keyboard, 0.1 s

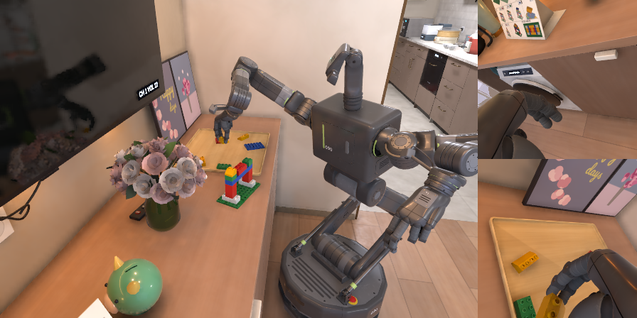R -68 510 1134, 0 100 1, -55 -1 84, 25, tips 16 26 124, 24 66 125, 7 66 125, -10 42 56, -22 41 51. L 392 510 546, 0 100 0, 84 0 54, 77, tips 15 0 124, 24 -93 126, 6 -93 125, -10 -40 66, -21 -39 60. Base. Camera 692, 0 47 88, 100 0 0

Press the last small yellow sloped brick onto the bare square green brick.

R> d15 r2 s13 q4 x15 L> x1
